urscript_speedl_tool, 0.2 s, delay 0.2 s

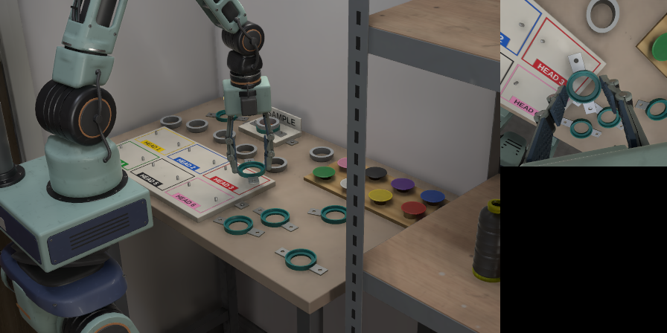R -35 799 1542, 1 100 -1, 100 -1 10, 59. Base. Camera 876, -2 47 88, 100 5 0

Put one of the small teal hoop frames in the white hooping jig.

speedl(in_tool([0.219, -0.115, 0.001, 0.02, 0.01, -0.43]), a=5)
rq_move(155)
set_base([0.000, 0.000, 0.00])
